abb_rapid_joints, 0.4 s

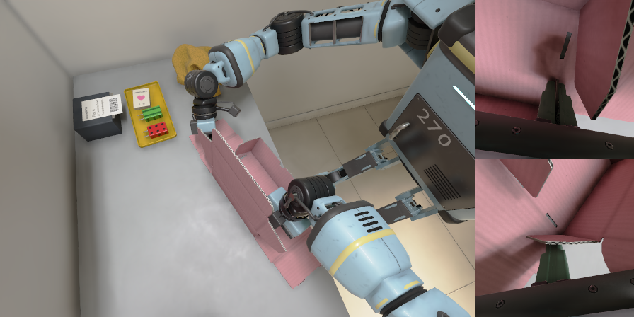R joints 75 45 -54 76 99 -69 28, 577 -243 40, 10 64 -76, 18 74 64, 0. L joints 115 6 -116 94 72 -68 110, 481 0 17, 26 7 -96, -26 96 0, 3. Torso joints 430. Base. Camera 629 43 646, -18 -38 -91, -94 34 5
T_ROB_R: MoveAbsJ [75.0,45.0,-54.4,76.2,98.8,-69.0,28.3], vmax, fine, tool0;
T_ROB_R: g_MoveTo 0.0;
T_ROB_L: MoveAbsJ [114.5,6.1,-116.3,94.3,72.1,-68.3,110.4], vmax, fine, tool0;
T_ROB_L: g_MoveTo 2.7;
Set_torso [430.2];
Set_base [0.0,0.0,0.0];

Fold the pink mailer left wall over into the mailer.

T_ROB_R: MoveAbsJ [76.0,48.0,-61.3,97.4,75.8,-64.1,35.5], vmax, fine, tool0;
T_ROB_L: MoveAbsJ [113.8,6.0,-116.6,93.3,72.0,-67.7,110.0], vmax, fine, tool0;
T_ROB_L: g_MoveTo 3.4;
